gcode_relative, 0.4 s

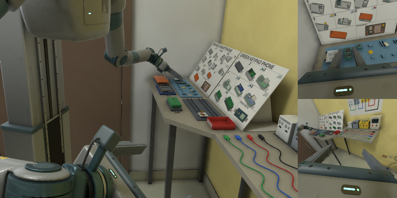R 408 -354 165, 41 85 -34, 77 -52 -36, 128. L 293 888 45, 78 28 -56, 34 -94 0, 43. Base. Camera 478 -790 470, -21 92 -33, 97 24 4

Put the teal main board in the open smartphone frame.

T2 G91 G1 X-1.1 Y0.3 Z-13.9
